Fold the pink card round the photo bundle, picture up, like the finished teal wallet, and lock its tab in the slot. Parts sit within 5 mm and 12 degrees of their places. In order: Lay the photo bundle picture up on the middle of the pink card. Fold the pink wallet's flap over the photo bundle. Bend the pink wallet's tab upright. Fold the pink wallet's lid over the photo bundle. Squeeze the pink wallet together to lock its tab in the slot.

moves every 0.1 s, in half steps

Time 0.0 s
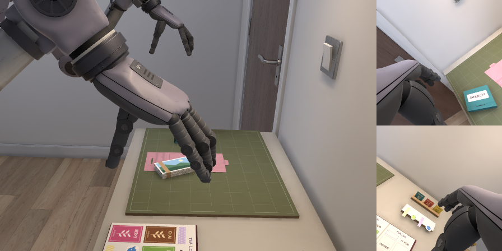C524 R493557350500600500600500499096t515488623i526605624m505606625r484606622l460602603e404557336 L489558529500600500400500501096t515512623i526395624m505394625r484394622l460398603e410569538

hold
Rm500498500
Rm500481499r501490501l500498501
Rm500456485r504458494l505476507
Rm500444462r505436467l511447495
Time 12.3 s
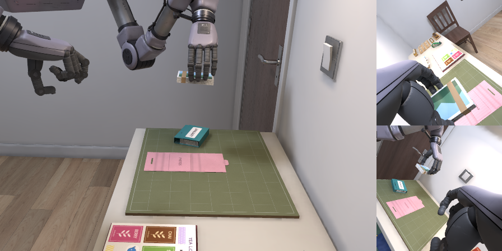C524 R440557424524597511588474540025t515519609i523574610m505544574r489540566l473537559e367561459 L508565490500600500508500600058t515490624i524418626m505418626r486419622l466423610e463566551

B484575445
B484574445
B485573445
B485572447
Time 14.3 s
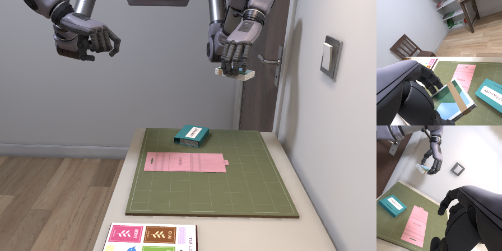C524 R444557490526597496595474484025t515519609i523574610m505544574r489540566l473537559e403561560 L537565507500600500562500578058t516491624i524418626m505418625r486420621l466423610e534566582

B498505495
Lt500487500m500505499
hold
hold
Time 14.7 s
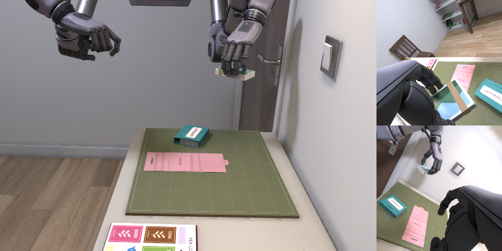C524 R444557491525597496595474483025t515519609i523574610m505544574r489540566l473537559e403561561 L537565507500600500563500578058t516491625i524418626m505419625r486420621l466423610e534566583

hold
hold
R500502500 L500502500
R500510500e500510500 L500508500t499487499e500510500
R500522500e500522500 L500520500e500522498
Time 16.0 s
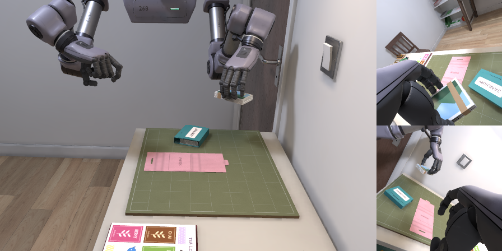C524 R444576491525597496595474483025t515519609i523574610m505544574r489540566l473537559e403579562 L537584507500600500563500578058t515491625i524418626m505418625r486420621l466423610e534585584

R500540500e500542500 L500540500e500542498
R500544500e500544500 L500544500e500544500
R500542500e500542500 L500540500e500542498
R500544500e500542500 L500542500e500542500
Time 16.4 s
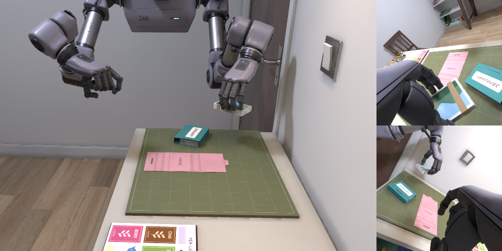C524 R444586491525597496595474483025t515519609i523574610m505544574r489540566l473537559e403588562 L537593507500600500563500578058t515491625i524418626m505418625r486420621l466423610e534594584

R500540500e500540500 L500540500e500540500
R500538500e500540498 L500540500e500540498
R500538500e500542498 L500538500e500540498
R500534500e500540498 L500534498e500538496
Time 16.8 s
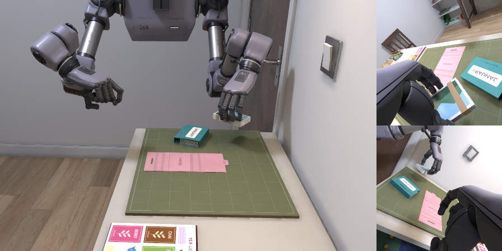C524 R444594491525597496595474483025t515519609i523574610m505544574r489540566l473537559e403597562 L537602507500600500563500578058t515491625i524418626m505418625r486420621l466423610e534602583

R500526500e500534496 L500526500e500534494
R500514500e500520496 L500512500e500520496
hold
R500500498
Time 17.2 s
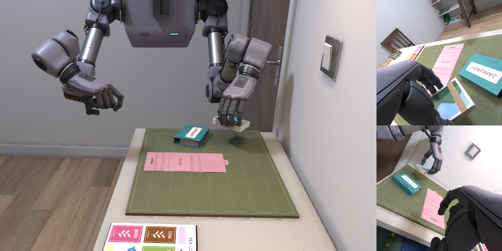C524 R444598491525597496595474483025t515519609i523574610m505544574r489540566l473537559e403601561 L537605507500600500563500578058t515491625i524418626m505418625r486420621l466423610e534607582

hold
hold
L486504489500508500500
L469506474500520500500
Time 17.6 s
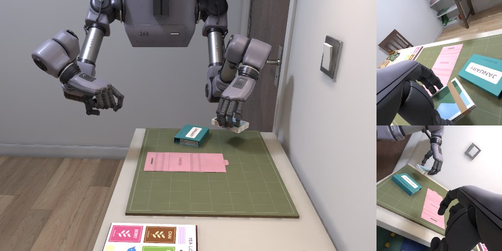C524 R444598491526597496595474483025t515519609i523574610m505544574r489540566l473537559e403601561 L536606505500600500566500575058t515491625i524418626m505418625r486420621l466423610e534606582

L446506457500534500500
L429508443500546500500
L419510436500552500500
L419510434500552500500
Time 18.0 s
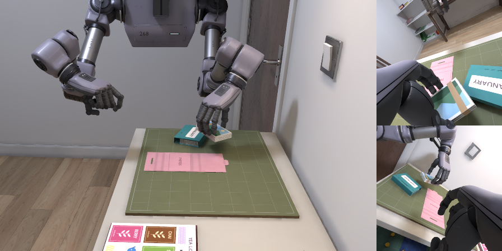C524 R444598490525597496595474483025t515519609i523574610m505544574r489540566l473537559e403601561 L520608493500600501587500549058t515491625i524418626m505418625r486420621l466423610e525598571

L419510436498552500500t502487499i500506500
L421510436498550500500
L427510442500546500500
L434508447500542500500
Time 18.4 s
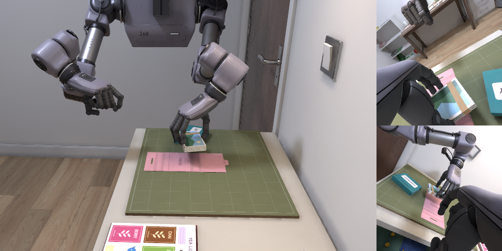C524 R444598490525597496595474483025t515519609i523574610m505544574r489540566l473537559e403601561 L504610481500600501599499514058t516491625i524418626m505418625r486420621l466423610e519581559

L448514457498534500500
L471526475498520500500
L486534489t499488499i500506499
L498530498498502502500
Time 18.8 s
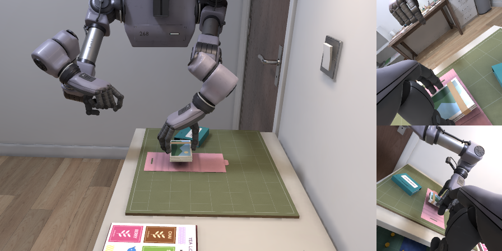C524 R444598490525597496595474483025t515519609i523574610m505544574r489540566l473537559e403601561 L498616476501600501600499501058t515491625i524418626m505418625r486420621l466423610e517567552

L500518498
hold
L500500498
hold
hold
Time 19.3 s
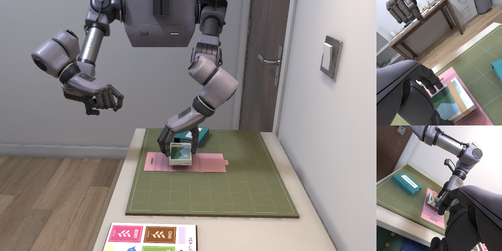C524 R444598490525597496595474483025t515519609i523574610m505544574r489540566l473537559e403601561 L498617476500600500600500501058t515491625i524418625m505418625r486420621l466423610e518567552

L500502500
L500506500
L498510500500502500500
L498512500
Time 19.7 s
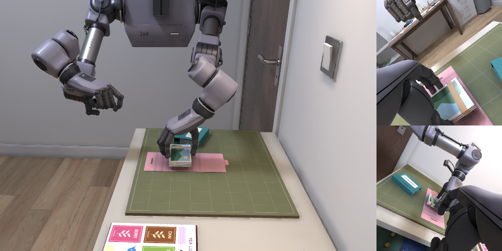C524 R444598490525597496595474483025t515519609i523574610m505544574r489540566l473537559e403601561 L498619476500600500600500500058t515491625i524418625m505418625r486420621l466423610e518567552

L500510500t501487499i500505500
L500510500
L500512500
L500512498
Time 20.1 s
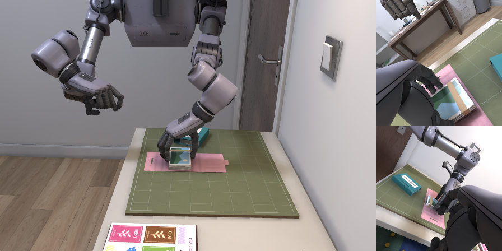C524 R444598490525597496595474483025t515519609i523574610m505544574r489540566l473537559e403601561 L498621476500600500600500500058t515491625i524418625m505418625r486420621l466423610e518567551

L500510498
L500510500
L500498500
hold
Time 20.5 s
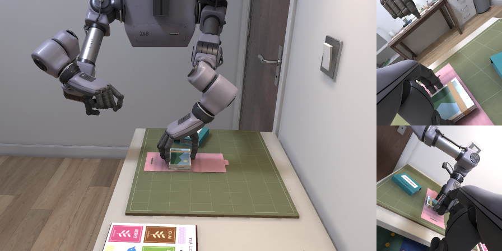C524 R444598490525597496595474483025t515519609i523574610m505544574r489540566l473537559e403601561 L498621475500600500600500500058t515491624i524418625m505418625r486420621l466423610e518566551

hold
L500500500
hold
hold
Lt500493500i500503500m500503500r500501500
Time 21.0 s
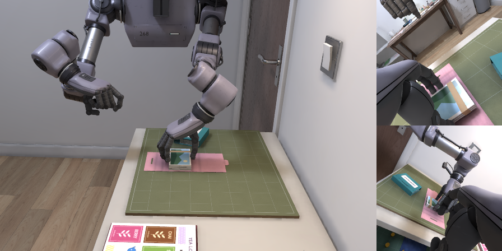C524 R444598490525597496595474483025t515519609i523574610m505544574r489540566l473537559e403601561 L498622475500600500600500500058t515491624i524418625m505418625r486420621l466423610e518566551

L500500502t500499500i500501500m500501500r500501500
Lt500501500i500499500m500499500r500499500l500499500
L500498500
L500490500t500501500i500498500m500499500r500498500l500498500
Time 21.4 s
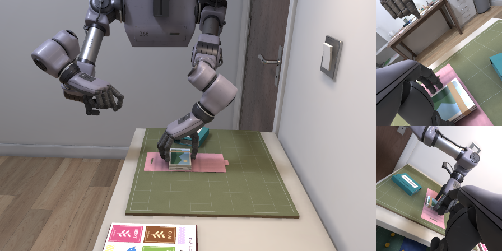C524 R444598490525597496595474483025t515519609i523574610m505544574r489540566l473537559e403601561 L498621476500600500600500500061t515493624i524417625m505417625r486419621l466422610e518567551

L500482500m500499500r500498500l500498500
L500472500t500504500i500495500m500495500r499494500l499495500
L500464500t500507500i501492500m500491500r499490501l498492500
L500462500t500509500i501490500m500489500r499488501l497488499
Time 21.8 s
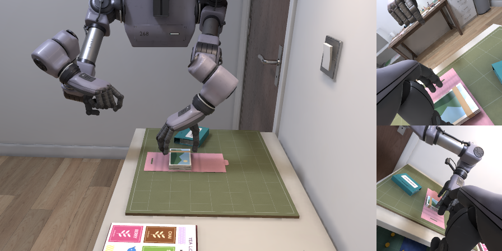C524 R444598490526597496595474483025t515519609i523574610m505544574r489540566l473537559e403601561 L498615476500600500600500500072t515497625i524410626m505411625r485411621l464415610e518567552

L500472500t500510500i501489500m500488500r499489500l498488497
L500484500t500511499i501491500m500488500r499490500l498490496
Lt500510498i501490499m500489500r499488500l498489495
Li501493499m500492500
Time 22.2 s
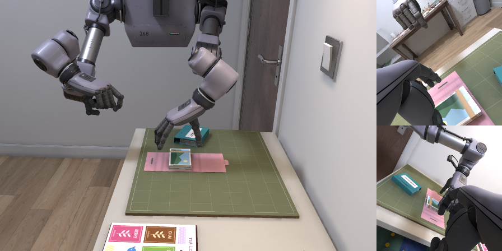C524 R444598490525597496595474483025t515519609i523574610m505544574r489540566l473537559e403601561 L498612476500600500600500500096t515510623i526397625m505396625r484397622l461401605e517567551

Ll499496498
L500500500l500498499
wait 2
Lm500501500
Lm500512501r501506501l500501501
Lm500543488r503533498l504518506
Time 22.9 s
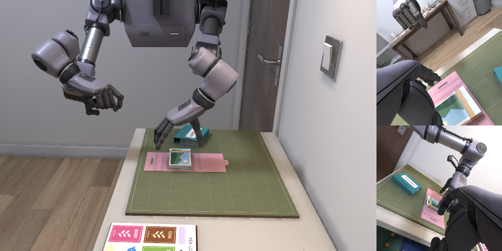C524 R444598490525597496595474483025t515519609i523574610m505544574r489540566l473537559e403601561 L498612476500600500600500500096t515512623i526395625m505396625r484395622l460398603e517567551

Lm500558464r505561474l510547500
Lm500546454r504556452l512562475
Lm500522464r502531448l509545454
Lr500508468l503518456
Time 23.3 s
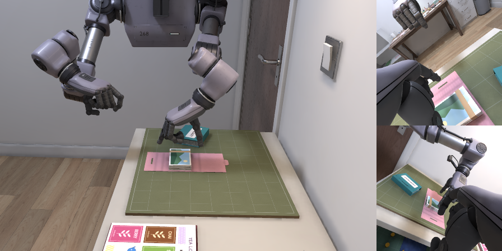C524 R444598490525597496595474483025t515519609i523574610m505544574r489540566l473537559e403601561 L498612476500600500600500500072t515512623i526395625m505455582r489459579l473462584e517567551

Lm500502493
Lm500500495r500500496
Ll500499497
Lr500500499
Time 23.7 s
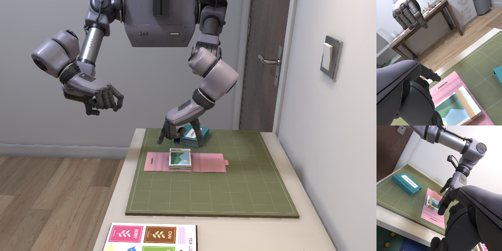C524 R444598490525597496595474483025t515519609i523574610m505544574r489540566l473537559e403601561 L498612476500600500600500500071t515512623i526395625m505456574r489460566l473462560e517567551

hold
R506504498 L504500500
R518512491502502504500 L514500501500494500500
R537524480502504510500 L528500501500488502500
R562540467503504514500 L546500502500482504500
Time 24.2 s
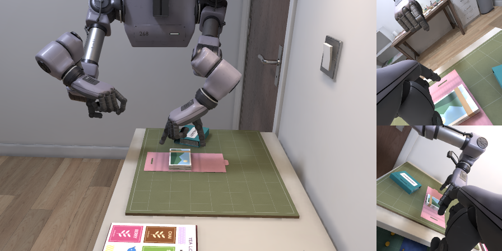C524 R447600488522597496596477482025t515519609i523574610m505544574r489540566l473537559e410601560 L501612476499600500600501504071t515512623i526395625m505456574r489460566l473462559e519569552

R580552460503506518500 L558500503500478504500
R588554458503506520500 L564500503500474504500
R584554460503506520500 L558500505500476504500
R576552462503506520500 L546506504500482504500
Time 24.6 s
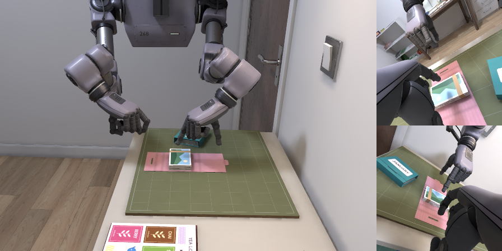C524 R464612480510600499597490477025t515519609i523574610m505544574r489540566l473537559e433597556 L513612476496600499598504521071t515512623i526395625m505456574r489460566l473462559e526578556

R562546469501506518500 L534510502500488502500
R541538480499502512500 L520516501
R525534487500500510500 L510520500
R518532491502500510500 L504520500
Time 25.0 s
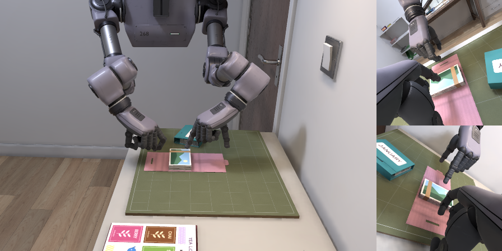C524 R473620475500600501597500476025t515519609i523574610m505544574r489540566l473537559e443592555 L518615477495600499596505526071t515512623i526395625m505456574r489460566l473462559e529581557

R518530491502502508500 L506518500
R514522493500502506500 L506514500
R508514496 L504510500
hold
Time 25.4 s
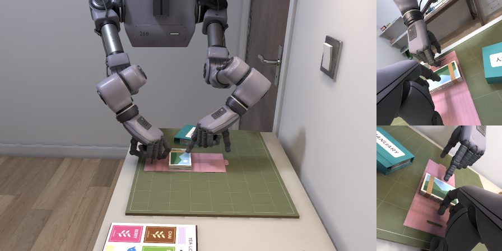C524 R476625474495600501597505475025t515519609i523574610m505544574r489540566l473537559e446590554 L519618477496600499596505526071t515512623i526395625m505456574r489460566l473462559e530581558

hold
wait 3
Ri499495502
hold
Ri499490496
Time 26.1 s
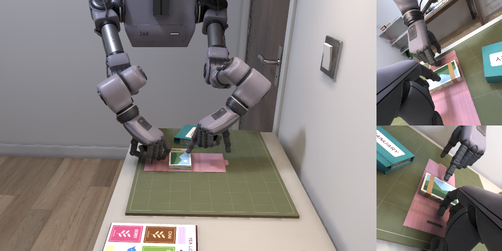C524 R476625474495600501597505475024t515519609i523571612m505544574r489540566l473537559e446590554 L519618477496600499596505526071t515512623i526395625m505456574r489460566l473462559e530581558

Ri499490496
Ri499491496
Ri499491495
Ri499491495
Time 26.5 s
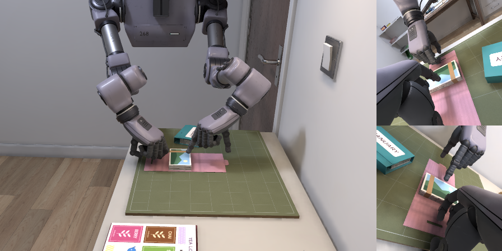C524 R476625474495600501597505475018t515519609i522559606m505544574r489540566l473537559e446590554 L519618477496600499596505526071t515512623i526395625m505456574r489460566l473462559e530581558

Ri499492494
Ri499492494
Ri499493494
Ri499493494
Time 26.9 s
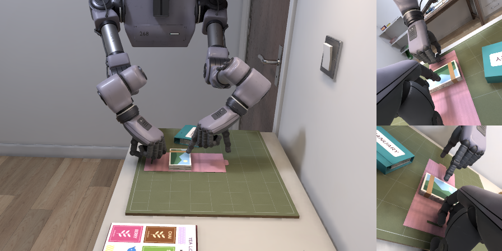C524 R476625474495600501597505475013t515519609i521549599m505544574r489540566l473537559e446590554 L519618477496600499596505526071t515512623i526395625m505456574r489460566l473462559e530581558

Ri500494493
Ri500494493
Ri500495493
Ri500495493
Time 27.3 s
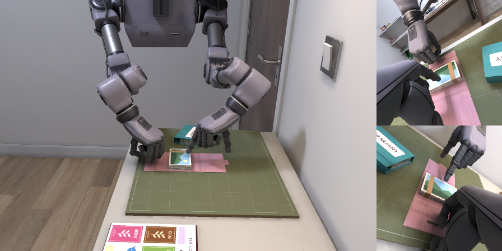C524 R476625474495600501597505475009t515519609i521542590m505544574r489540566l473537559e446590554 L519618477496600499596505526071t515512623i526395625m505456574r489460566l473462559e530581558

Ri500496493
Ri500496492
Ri500497492
Ri500497492
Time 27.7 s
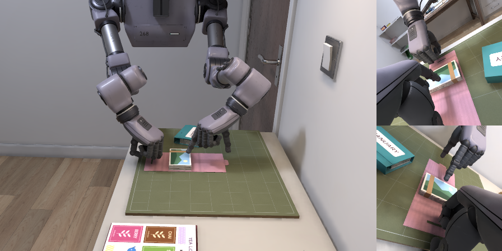C524 R476625474495600501597505475007t515519609i521537581m505544574r489540566l473537559e446590554 L519618477496600499596505526071t515512623i526395625m505456574r489460566l473462559e530581558

Ri500498492
Ri500499494
Ri500500495
Ri500501496
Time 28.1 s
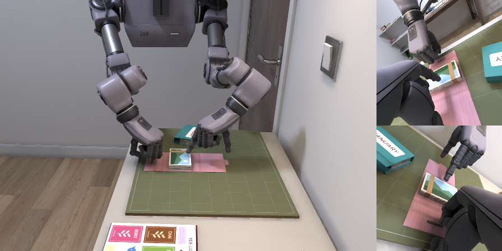C524 R476625474495600501597505475006t515519609i521535572m505544574r489540566l473537559e446590554 L519618477496600499596505526071t515512623i526395625m505456574r489460566l473462559e530581558

Ri500502497
Ri500502497
Ri500502498
Ri500502498
Ri500502498
Ri500502498
Ri500502498
Ri500502498
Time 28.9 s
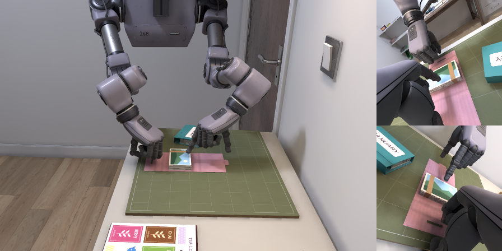C524 R476625474495600501597505475009t515519609i522541565m505544574r489540566l473537559e446590554 L519618477496600499596505526071t515512623i526395625m505456574r489460566l473462559e530581558

Ri500502498
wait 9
L500506500
L500512500
L500514500
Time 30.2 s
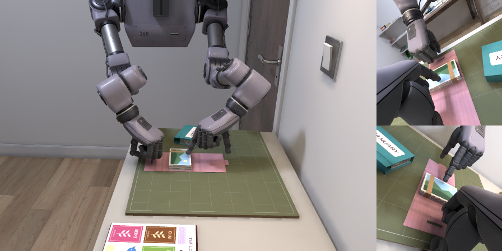C524 R476625474495600501597505475009t515519609i522542564m505544574r489540566l473537559e446590554 L519619477496600499596505526071t515512623i526395625m505456574r489460566l473462559e530581558

L500512500
L500508500
hold
hold
hold
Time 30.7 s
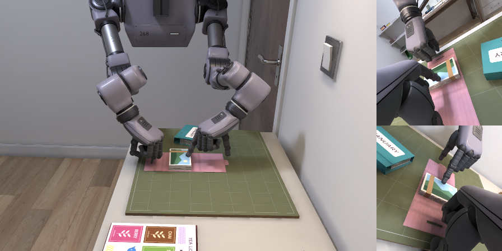C524 R476625474495600501597505475009t515519609i522542564m505544574r489540566l473537559e446590554 L519621477495600499596505526071t515512623i526395625m505456574r489460566l473462559e530582558

L500506500
L500508500
L500510502i500501500
L500510502
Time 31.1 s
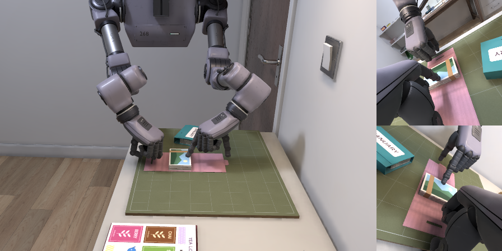C524 R477625474495600501597505475009t515519609i522542564m505544574r489540566l473537559e446590554 L519621477495600499596505526072t515512623i526395624m505456574r489460566l473462559e530582558

L500512502
hold
L500512502
hold
hold
